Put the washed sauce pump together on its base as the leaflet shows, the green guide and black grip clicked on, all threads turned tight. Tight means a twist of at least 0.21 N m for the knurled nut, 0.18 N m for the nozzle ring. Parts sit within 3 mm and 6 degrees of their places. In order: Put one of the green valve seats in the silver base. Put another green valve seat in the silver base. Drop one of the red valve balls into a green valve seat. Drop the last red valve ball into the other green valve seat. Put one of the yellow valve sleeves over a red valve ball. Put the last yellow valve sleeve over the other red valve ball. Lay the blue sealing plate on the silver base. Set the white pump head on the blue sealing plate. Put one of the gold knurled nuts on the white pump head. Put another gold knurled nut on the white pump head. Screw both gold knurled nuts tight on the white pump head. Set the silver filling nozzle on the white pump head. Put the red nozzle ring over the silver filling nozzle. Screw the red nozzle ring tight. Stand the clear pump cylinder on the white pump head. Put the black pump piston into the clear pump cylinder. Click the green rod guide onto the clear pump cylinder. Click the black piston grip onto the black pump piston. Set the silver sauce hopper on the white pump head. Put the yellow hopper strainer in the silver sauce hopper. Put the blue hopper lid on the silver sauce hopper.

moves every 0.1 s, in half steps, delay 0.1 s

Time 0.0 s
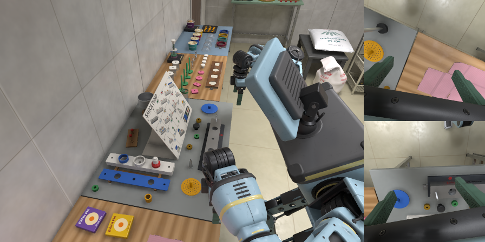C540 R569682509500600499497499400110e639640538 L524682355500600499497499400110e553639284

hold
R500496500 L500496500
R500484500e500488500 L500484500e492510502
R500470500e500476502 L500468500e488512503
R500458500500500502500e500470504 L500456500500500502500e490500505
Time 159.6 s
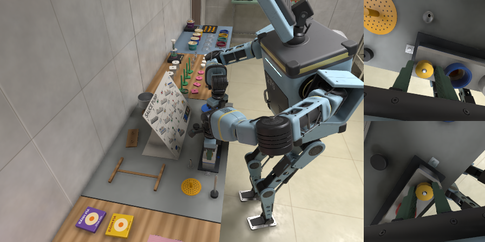C540 R544710504501600499579499561029e545662581 L528709433501600500518500598040e566622374

hold
hold
R500500500500498500512
hold
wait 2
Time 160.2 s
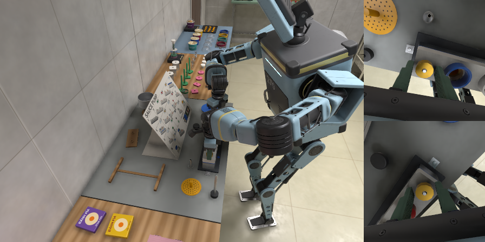C540 R544710504501600499579499561041e545662581 L528709433501600500518500598040e566622374

hold
hold
R498472504 L492472500500488500500
R497448516 L478446499500474500500
R489454549 L446448499500456500500
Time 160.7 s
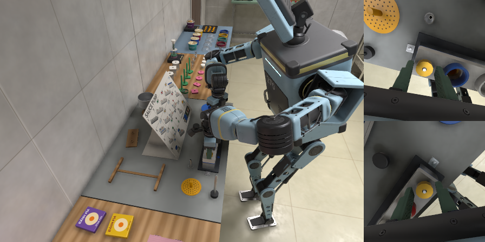C540 R543704505501600499579500562041e545659582 L526703433500600500508500600040e566619374

R481480581500498500500 L420478499500440500500e474494534
R474496600 L408510502500432500500e467510544
R474504604 L416534501500432500500e467526546
R478502602502498500500 L448546499500444500500e476532534
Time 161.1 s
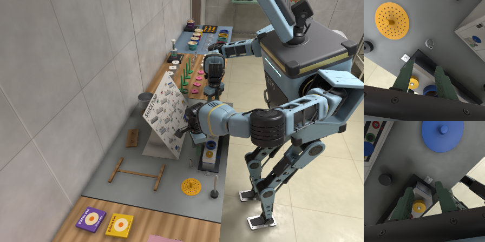C540 R539702522501600499578500562041e550655596 L510702433501600500468500595040e562619380

R486498601 L478548497500460502500e487528519
R498484598 L494532498500480502500
R508468596
R518456591500498500500
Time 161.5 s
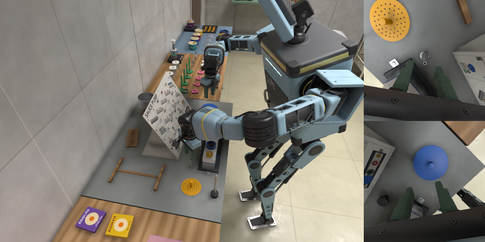C540 R538699546501600500578499563041e567646617 L505710433500600500446500584040e558625385

R525446583
R535436574502498500500
R540432566502498500500
R542430562
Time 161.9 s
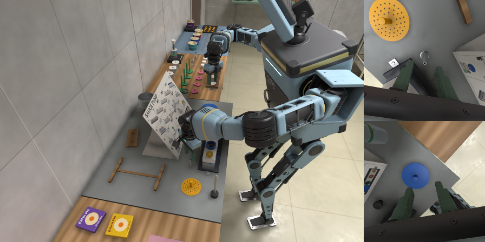C540 R543687561500600500577500564041e579637627 L505710433500600500446500584040e558625385

R542428562
R542428562500498500500
R542430562
R538438556
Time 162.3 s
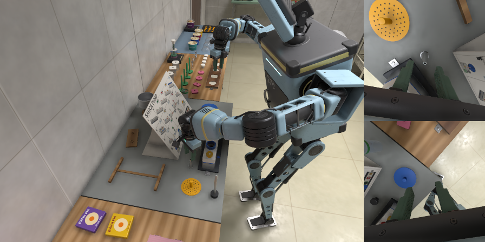C540 R552672574500600500576501565041e598627634 L505710433500600500446500584040e558625385

R531448544e561486506
R518472525e532498502
R505490510
hold
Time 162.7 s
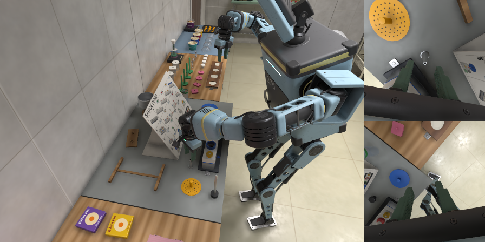C540 R557663582500600499576501565041e612622635 L505710433500600500446500584040e558625385

hold
hold
hold
L502524504
L504550508
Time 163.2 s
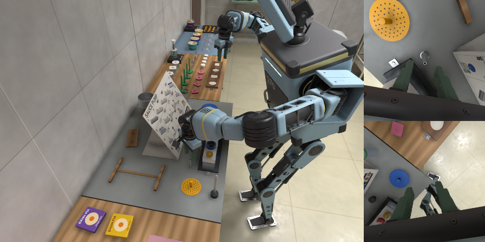C540 R557663582500600500576500565041e611622635 L505710433500600500446500584040e558626385

L504570506
L500572502500498500500e491536519
L500562500
L500544500
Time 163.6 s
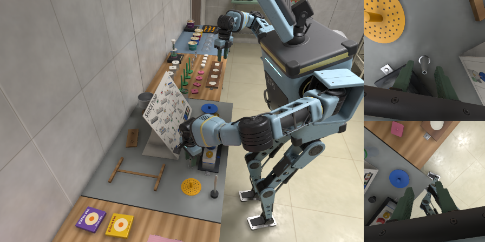C540 R557663582500600500576500565041e611622635 L506725434500600500445500584040e557634389

L500524500
hold
hold
L500500500500500500472
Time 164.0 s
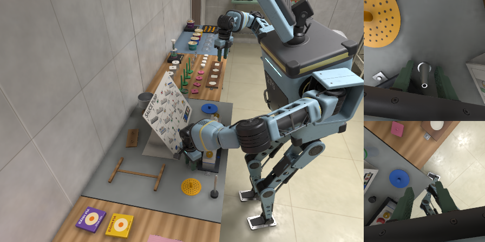C540 R557663582500600500576500565041e611622635 L506729434500600500445500584040e556636389

hold
hold
hold
hold
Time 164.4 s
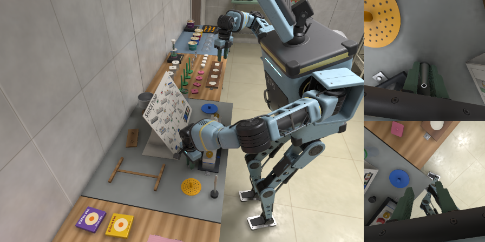C540 R557663582500600500576500565041e611622635 L506729434500600500445500584019e556636389

L500500500500500500492
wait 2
L500468500
L502434504
L511410519e503444488
L524412535e502442496
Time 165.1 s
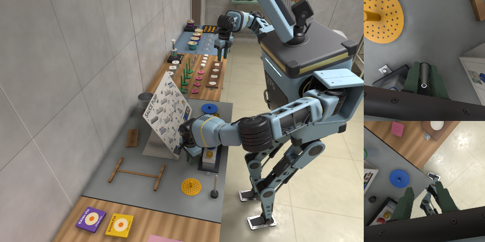C540 R557663582500600500576500565041e611622635 L506720435500600500445500584019e557632387

L534420556e498448506
L543436571e493458518
R500502500 L551454583
L554462589
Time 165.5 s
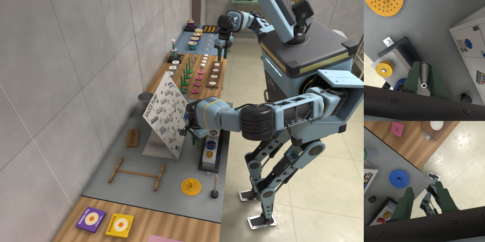C540 R557663582500600500576500565041e611622635 L514704448500600500445500584019e557621388

L556472591
L556474591e481478553
L556474591
L554474591
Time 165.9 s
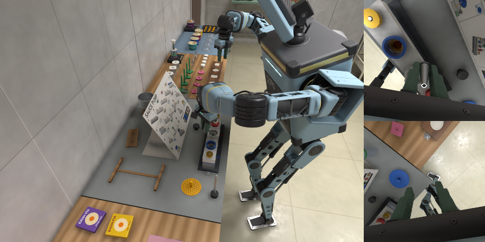C540 R557663582500600500576500565041e611622635 L526698467500600500445500584019e553616398

L554474589
L551476581e488482565
L542480566
L529486548
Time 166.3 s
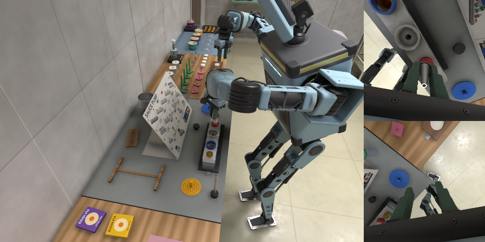C540 R557663582500600500576500565041e611622635 L538692487500600500445500584019e549611414

L516492525
L504498508
hold
hold
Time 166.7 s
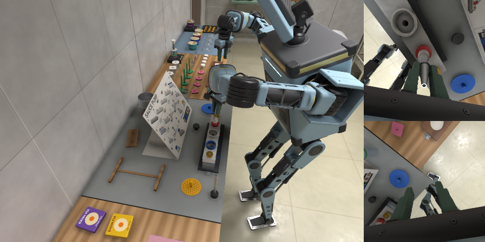C540 R557663582500600500576500565041e611622635 L540691490500600500445500584019e549611417

L498512496
L496522494
L496526494
L496520494
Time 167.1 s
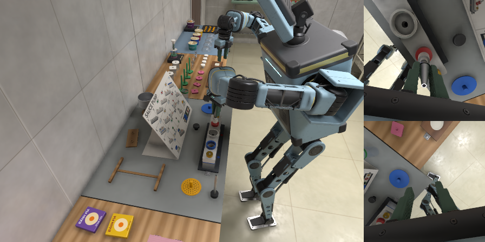C540 R557663582500600500576500565041e611622635 L540694489500600500445500584019e549613417

L500518496
L500516498
L500510500
hold
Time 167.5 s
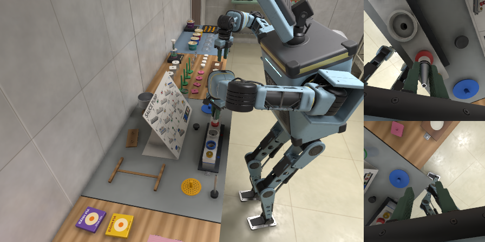C540 R557663582500600500576500565041e611622635 L540698489500600500445500584019e548616416

hold
L500504500
L500508500
hold
hold
